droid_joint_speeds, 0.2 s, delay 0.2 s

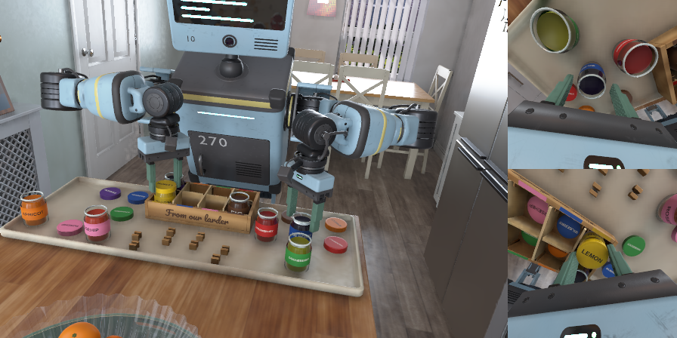R joints 130 27 -88 109 -79 93 -143, 445 -79 987, 1 0 -100, 71 -70 1, 53. L joints 132 53 -94 109 99 -94 11, 484 261 972, 0 0 -100, -71 -70 0, 68. Torso joints 377. Base. Camera 1264 259 1409, -91 -14 -39, -18 98 7

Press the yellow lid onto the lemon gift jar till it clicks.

[0.04, 0.00, 0.04, 0.00, 0.05, 0.04, 0.01, 0.62, 0.00, 0.01, 0.00, 0.03, -0.01, 0.01, 0.02, 0.38, 0.001, 0.000, 0.000, 0.00]
